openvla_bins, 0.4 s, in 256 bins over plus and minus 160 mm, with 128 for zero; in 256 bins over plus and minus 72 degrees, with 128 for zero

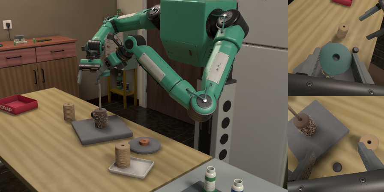R -283 -70 1687, -12 91 -39, -98 -5 19, 81. L -178 -111 1478, -68 49 55, 48 -27 83, 56. Base. Camera 659, 0 -95 -32

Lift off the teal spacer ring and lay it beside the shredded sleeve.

173 108 117 117 107 124 189 164 178 123 128 129 128 117 128 128 128
